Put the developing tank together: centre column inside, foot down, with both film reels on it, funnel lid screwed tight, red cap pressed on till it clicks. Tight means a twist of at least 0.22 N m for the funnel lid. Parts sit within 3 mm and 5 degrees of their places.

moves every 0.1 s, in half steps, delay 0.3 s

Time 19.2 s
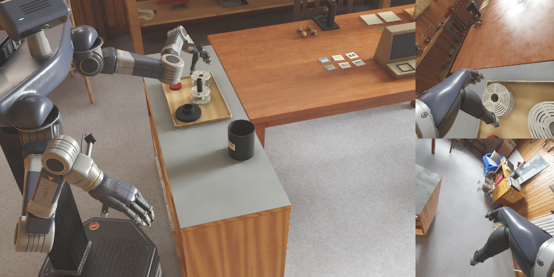C540 R441720443500600500599500487096t515488623i521606624m504606625r487607622l472604602e378735443 L479791725499600500434499425096t515512623i521394624m504394625r487393622l472397603e454734632

L498530500e496508502
L498516500
hold
hold
Lt500496501i500508502m500504500r500504500l500504502
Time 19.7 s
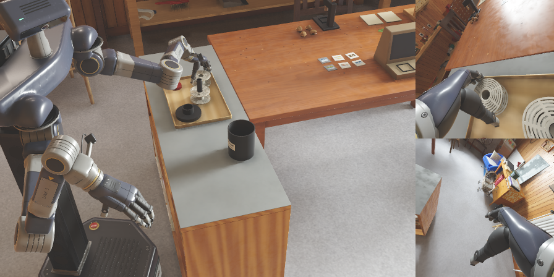C540 R441720443500600500599500487096t515488623i521606624m504606625r487607622l472604602e378735443 L479801725500600500434499425096t515512623i521394624m504394625r487393622l472397603e452737632

Lt500489502i500517502m500512500r500512500l500510505
Lt500489501m500512500l500510505
Lt500492501i500505500m500512500r500511500l500505502
Lt500497501i499500500m500499500
Lt500492502i499504501m500498500
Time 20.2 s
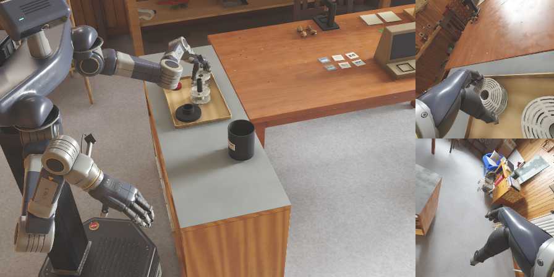C540 R441720443500600500599500487096t515488623i521606624m504606625r487607622l472604602e378735443 L479801725500600500434500425087t515507624i522406625m504404625r488403622l472406607e452737632

Lt500486502i499509501m500499500
Lt500483502i500511501m500503500
Lt501485502i500512501
Lt501485501i500513501m500502500r500501500l500501500
Lt502485501m500502500
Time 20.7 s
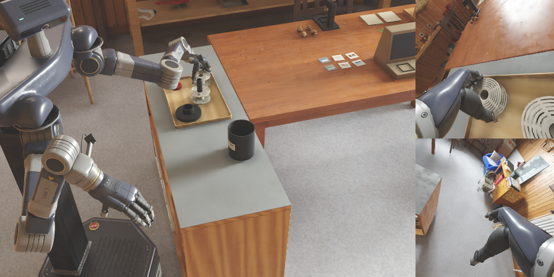C540 R441720443500600500599500487096t515488623i521606624m504606625r487607622l472604602e378735443 L479801725500600500434500425083t514503625i521404625m504406625r488409622l473408608e452737632

L498496502
L498488502
L498468500
L500446498
L500422500
L496404498e516454494
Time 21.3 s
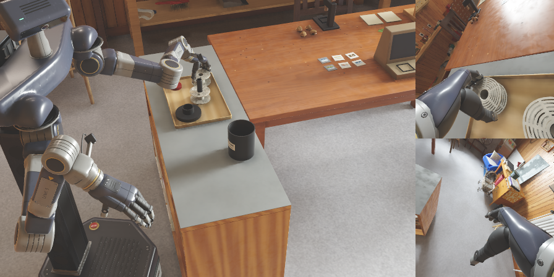C540 R441720443500600500599500487096t515488623i521606624m504606625r487607622l472604602e378735443 L479798725500600500434499425081t515502625i522404625m504408625r488410622l473409608e453736632

L494400482e518452480
L491408462e517458462
L489432436e513474442
L485458420e507488424
L487480430e501498432
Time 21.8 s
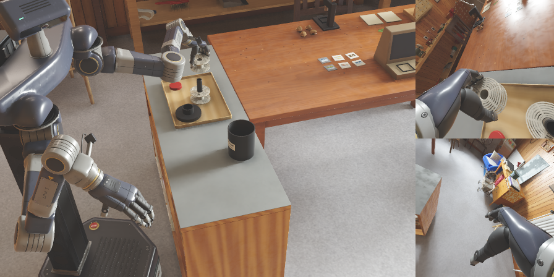C540 R441720443500600500599500487096t515488623i521606624m504606625r487607622l472604602e378735443 L479776722500600500434500425081t515502625i522404625m504408625r488410622l473409608e456728629

L489494452e499500450
L494502476
hold
L498500502
hold
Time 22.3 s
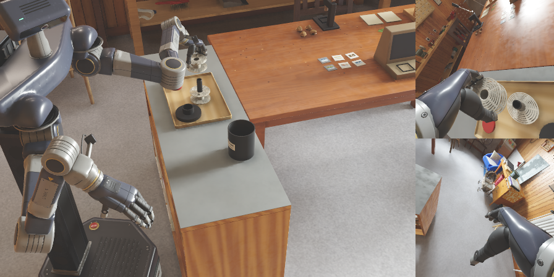C540 R441720443500600500599500487096t515488623i521606624m504606625r487607622l472604602e378735443 L476768705500600500434500425081t515502625i522404625m504408625r488410622l473409608e458724612

hold
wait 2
L502500480
L505502458
L507504444
L507506442498500500500
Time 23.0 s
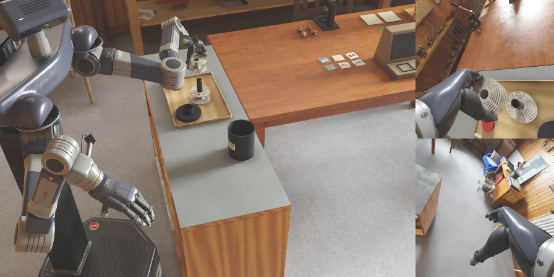C540 R441720443500600500599500487096t515488623i521606624m504606625r487607622l472604602e378735443 L476768705500600500434500425081t515502625i522404625m504408625r488410622l473409608e458724612

L505510456
L502516476e492506474
L500522492e496504488
L500522500
L498520500
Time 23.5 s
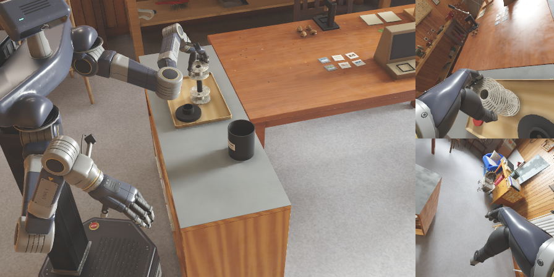C540 R441720443500600500599500487096t515488623i521606624m504606625r487607622l472604602e378735443 L478770691500600499434499425081t515502625i522404625m504408625r488410622l473409608e455727598

L498520500
L498530502
L498542502
L498550500t502486502i498513502
L498550500e490524498
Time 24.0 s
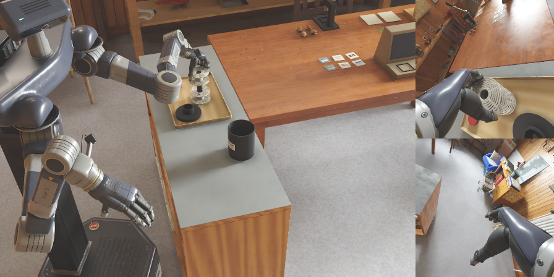C540 R441720443500600500599500487096t515488623i521606624m504606625r487607622l472604602e378735443 L479775690500600499434499425081t515502625i522404625m504408625r488410622l473409608e454729597

L498540500e494514498
L500524502t501489501i500511501l500501501
L498512502t500496500i500504500m500501500l500500501
Lt500501500i500499500m500499500r500499500l500499500
Lt500502500i500497500m500497500r500497500l500498499
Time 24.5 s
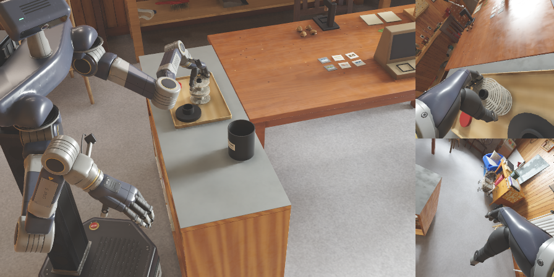C540 R441720443500600500599500487096t515488623i521606624m504606625r487607622l472604602e378735443 L479788690500600499434499425082t516503625i520404625m504408625r488410622l473409608e452736597

Lt500503500i500497500m500496500r500496500l500496498
Lt500503500i500497500m500495500r500495500l500495498
Lt500506499i500495500m500488500r500487500l499487494
Ll500489495
Li500497499l500492496
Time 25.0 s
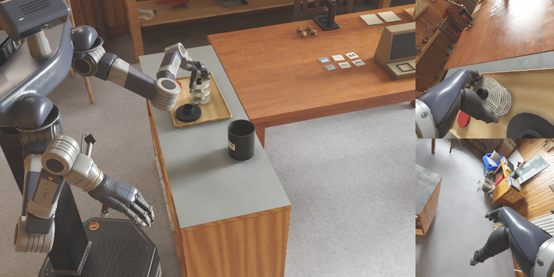C540 R441720443500600500599500487096t515488623i521606624m504606625r487607622l472604602e378735443 L478789690500600499434499425089t516507624i521400625m504405626r488407622l473409608e452736597

Lr500497499l500497498
L498496502
L498486502i500497499r500499500
L498474504i500495499l499498499
L498466504502500500500t499500500i500496499
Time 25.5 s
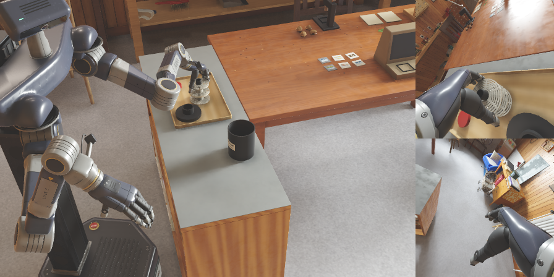C540 R441720443500600500599500487096t515488623i521606624m504606625r487607622l472604602e378735443 L479789690500600499434499425096t516512623i521398625m504394626r487394621l473398603e452736597

L498466502
L500478500
hold
hold
L498500502
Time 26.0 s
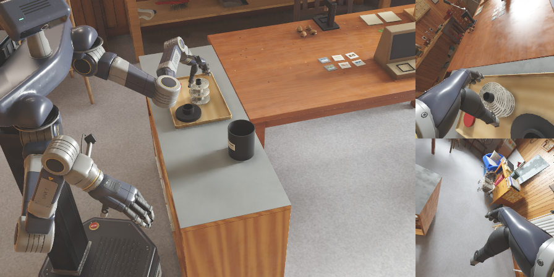C540 R441720443500600500599500487096t515488623i521606624m504606625r487607622l472604602e378735443 L479782691500600500434500425096t515512623i521394624m504394626r487393622l472396602e453733597

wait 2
Rt500499500i500502500
Rt500493497i500508496m500504498r500502499
Rt500485492i500515492m500513493r500509495l500505497
Rt501480487i500520487m500516489r500517489l499509494
Rt500482486i500519485m500516488r500518487l498516486
Rt499490491m500511491r500511491l498516484
Rt499495494m500508493r500508493
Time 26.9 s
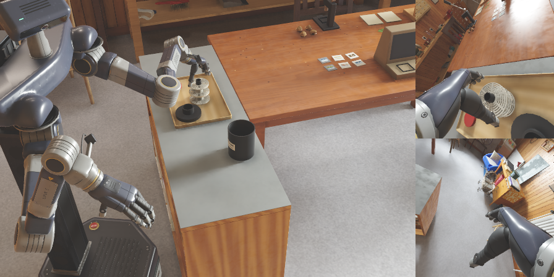C540 R441720443500600500599500487096t515481620i521610622m504611623r487610620l472605602e378735443 L479781691500600500434500425096t515512623i521394624m504394626r487393622l472396602e453733597

Rt500499498r500505496
Ri500501499
Rl499503496
Rl499503496 Li501500500r500508501l500501501
Li502500500m501500500r500538496l502520507
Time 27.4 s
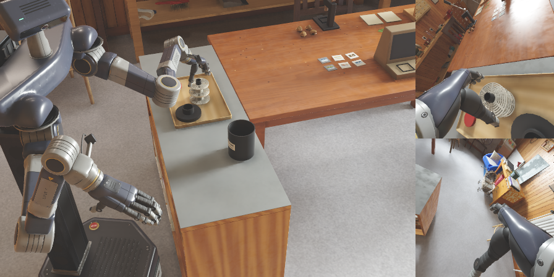C540 R441720443500600500599500487096t515464606i521629607m504630608r487630605l470622587e378735443 L479781691500600500434500425096t515512623i521394624m504394626r487393622l472396602e453733597

Li503500500m502500500r502563470l505552498
Lm502500500r502553450l507562471
Lr502526454l505541452
Lr501505476l502514463
Ll500500483
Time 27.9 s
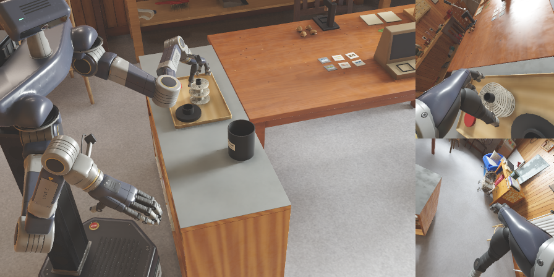C540 R441720443500600500599500487096t515464606i521630607m504630608r487631605l470623586e378735443 L479781691500600500434500425096t515512623i524394624m506394626r489456594l477448600e453733597

Lr500500498
L496504500t500492501i500512501m500508499r500499496l500499497
L494512498t500489501i500516501m500512499
L494512498t500488501i500514501m500512500
Lt500488500i500512500m500513500
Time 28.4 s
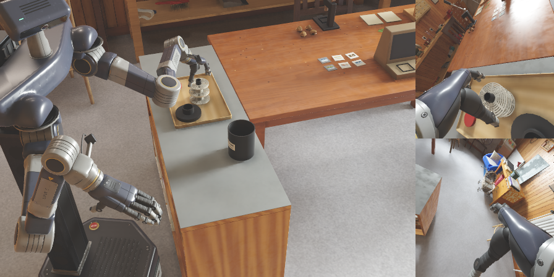C540 R441720443500600500599500487096t515464606i521630607m504630608r487631605l470623586e378735443 L478782691500600500434500425096t515510624i524397625m506395625r490460569l478461561e453733597

Lt500488500i500512500m500513500l501500500
L498500502t500488500i500511500m500512500
Lt500488500i500512500m500512500
Lt500489500i500512500m500512500
Lt500490500i500512500m500512500
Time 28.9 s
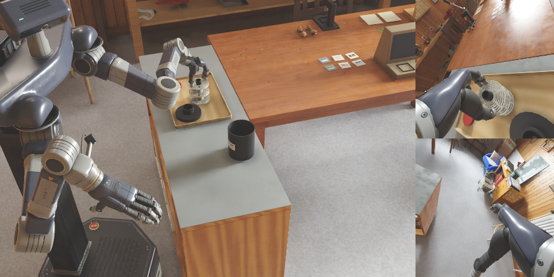C540 R441720443500600500599500487096t515464606i521630607m504630608r487631605l470623586e378735443 L478783690500600500434500425061t515492624i524418625m506415625r490460566l479461560e452734597

Lt500490500i500511500m500511500
Lt500490500i500506500m500511500
Lt500490500i500504500m500505500
Lt500496500m500504500
Lt501500500m501500500
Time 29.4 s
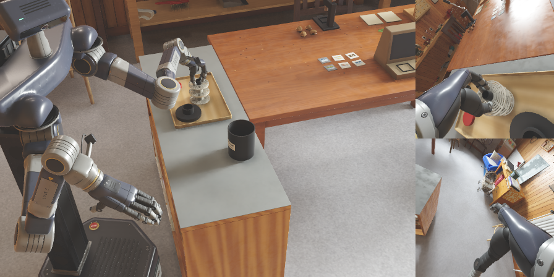C540 R441720443500600500599500487096t515464606i521630607m504630608r487631605l470623586e378735443 L478783690500600500434500425024t515475625i524437626m506435625r490460566l479461560e452734597

Lt501492497i499506498m500504498r500500498l500500499
Lt502483495i498509497m500507497r500500497l500500497
Lt502478492i498512496m499510496
Lr500500497l501500497
R504504512504500500500t500504505i500495505m500495505r500495504l501496505e498502500 L498496500t502479493i498513496r500500497
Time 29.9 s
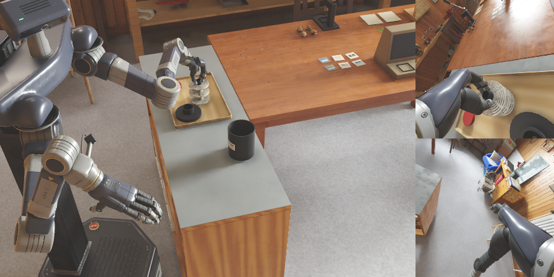C540 R441720443500600500599500487096t515464606i521630607m504630608r487631605l470623586e378735443 L478783690500600500434500425017t515470624i524438625m506438624r490460565l479461559e452734597

R514512530508502498500e494506502 L498492500m500509496l501499498
R525522550514502496500t500504504i500494504r500495504e488508502 L498480502r500500497l500500498
R535530566520502494500t500504503i500495504m500495504r500495504e480508502 L498462502l500500498e508476500
R541536577524502494500e478506500 L498438500e512462500
R543538581526504494500t500503502r500498502e490514506 L500412500r500499497l500499498e516452502
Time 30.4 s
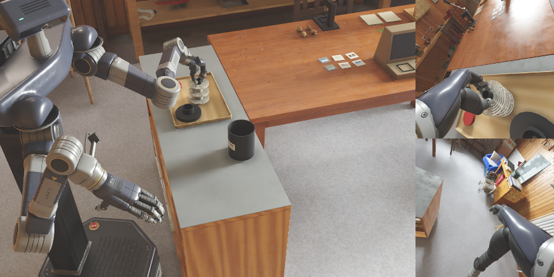C540 R443722448501600504599500486096t515467611i521626611m504626612r487626608l471618591e377735443 L478782690500600500434500425015t515469624i524439626m506439624r490460561l479460555e452734597

R543540581528504494500t500503501i500498501e512532516 L502402492e512450496
R545538583528502494500t500501500i500499500e526546524 L508402478e506450486
R545540583526502492500t500502501i500497501m500499500e530550530 L517412458500504500500t501480493r500499499l500499499e498456470
R545540583526504492500t500507504i500495502m500497501e528552532 L527430438500510500500e487466454
R545540581526504494500t500513507i500492504m500495502e531556540 L535454421498516500500
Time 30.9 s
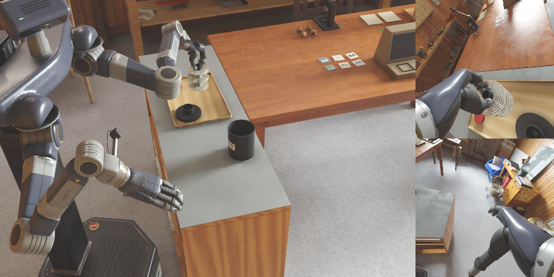C540 R457733472506595530599499483096t515472613i521621615m504622616r487622612l471618592e377742446 L479759688500600500434500425015t515469624i524439626m506439624r490459557l478459552e455721595

R543540581526502494500m500496501e533560550 L541476411498518500500r499499499
R543540583526502494500t500493497i500506498m500503499 L543490407500518500500
R545540583526504494500t500489494i500508496 L543498405500516500500
R545540583526504492500 L541500405500516500500
R543540583526504492500 L541500407498516500500e461504447
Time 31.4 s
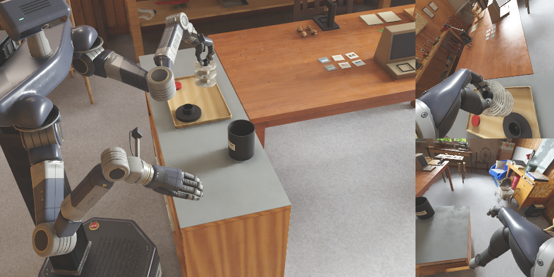C540 R470744496513584552598498480096t515482619i521615618m504618617r487622612l471618592e384758458 L489748666500600500424500435015t514469624i524439626m506439624r490458556l478458551e449717580

R543540583526504494500 L543500407498516500500
R545542581526504494500e507534552 L543500407498516498500
R545542583526504494500e505530550 L543500407500516498500
R545542583526504494500e505528550 L541498405500516500500
R545542581524504494500 L541498407498516500500
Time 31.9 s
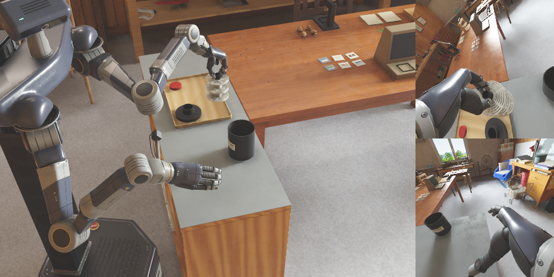C540 R483755520519568571597497477096t515472614i521621614m504622616r487622612l471618592e387770473 L501748640500600500415500447015t514469624i524439626m506439624r490458556l478458551e439719566

R545542581524504494500 L539500413498516500500
R545542583526504492500 L533500428500512500500
R545542583526506492500 L523498448500508498500e488500490
R545542583526506494500 L512498468500506498500e494494494
R547542583526504494500 Lt502480493i497513495m500509497r500499499
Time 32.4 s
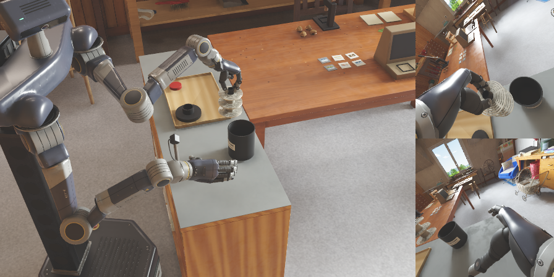C540 R496766543524547585596498474096t515472614i521621614m504622616r487622612l471618592e390776486 L513748615500600500409500459015t514469624i524439626m506439624r490458556l478458551e432721560

R543540577526504494500
R537538569524504494500 L498498502
R533540564518504496500e558476499
R533546564508504498500e572464497 L498498500
R529542558
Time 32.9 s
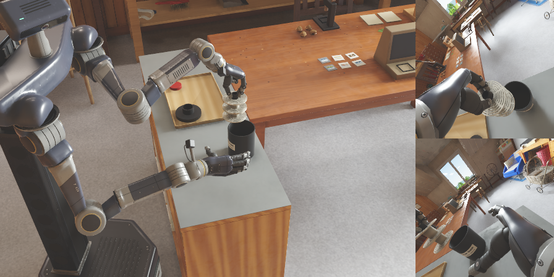C540 R508777566528524593596500471096t515472614i521621614m504622616r487622612l471618592e399775492 L515748611500600500408500462015t514469624i523439626m506439625r490457556l478458551e431720559

R519532544
R510520524
hold
R500500500
hold
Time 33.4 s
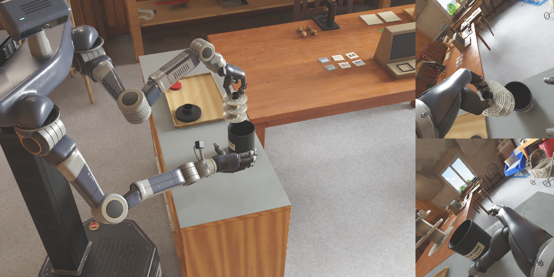C540 R514787580530521593595500470096t515472614i521621614m504622616r487622612l471618592e414766492 L515749611500600500408500462015t514469624i523439626m506439625r490457556l478458551e431720559

hold
hold
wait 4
R496494502
R494494502
hold
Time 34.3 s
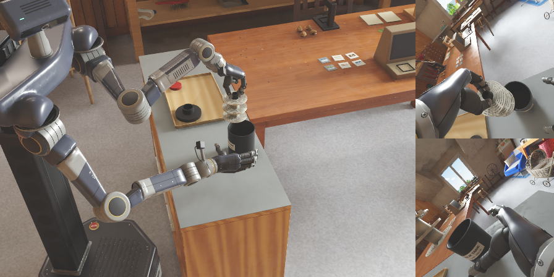C540 R514787580530521593595500469096t515472614i521621614m504622616r487622612l471618592e415766492 L515748611500600500408500462015t514469624i523439626m506439625r490457556l478458551e431720559

hold
hold
L508500480
L515502460
L519504452502500498500
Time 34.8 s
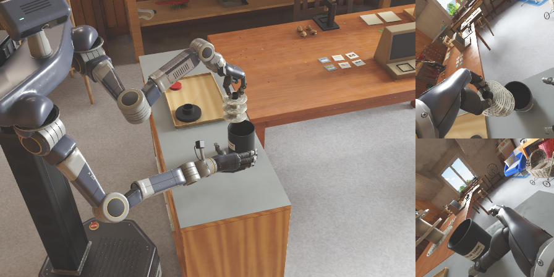C540 R514787580530521593595500469096t515472614i521621614m504622616r487622612l471618592e413767493 L515748611500600500408500462015t514469624i523439626m506439625r490457556l478458551e431720559

L519506454
L514516466500500498500
L506524484
L500524496
L498520500e498506500
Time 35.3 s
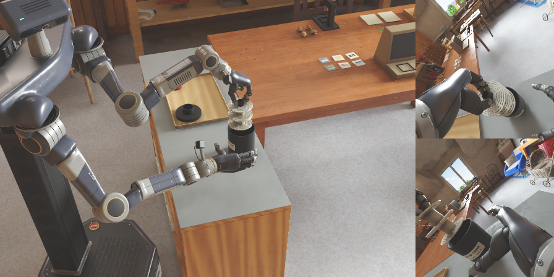C540 R514787580530521593595500469096t515472614i521621614m504622616r487622612l471618592e413767493 L520750600501600501408501462015t514469624i523439625m506439625r490457556l478458551e429722558

L498524500e496508500
L496534500e496516502
L498548502e494526504
L498560502e492534506
L498566500e492536508
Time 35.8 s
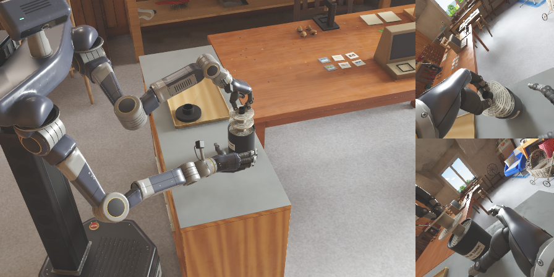C540 R514787580530521593595500470096t515472614i521621614m504622616r487622612l471618592e413767493 L520758599501600501408502462015t514469624i523439625m506439625r490457556l478458551e427725558

L498568500e490536508
L498562500e492532508
L496554502e494526508
L498538502
R498496500 L498524500t501485496i499510497m500507497
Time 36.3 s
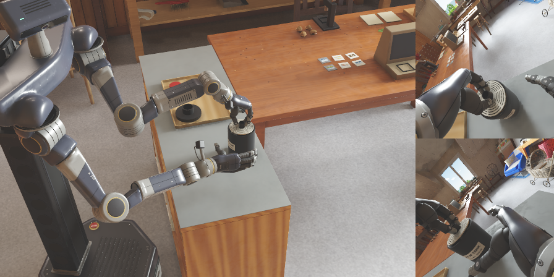C540 R514787580530521593595500469096t515472614i521621614m504622616r487622612l471618592e413767493 L520775599501600501408501462015t514469624i523439625m506439625r490457556l478458551e425734559

L498510500t500495499i500504499m500503499
Lt500501500i500499500m500499500
Lt500502500i499497500m500498500
Lt500502500i499496500m500496500
Lt500503500i499496500m500496500
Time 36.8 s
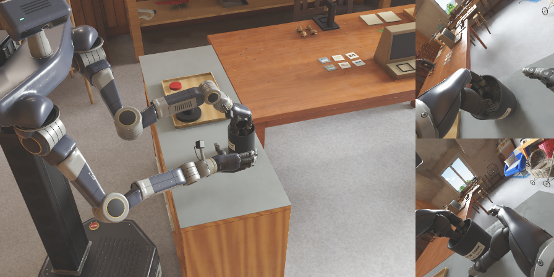C540 R514787580530521593595500469096t515472614i521621614m504622616r487622612l471618592e413767493 L520783599502600501408502462018t514471624i524439626m506439625r490457556l478458551e423739560

Lt501504500i500495500m500495500r500502504l500501502
Lt501502500r500501504l501502505
Li501498500m500497500r500502507l500501504
Lt500499500m500497500r500500504
L498496502r500500503l500500502
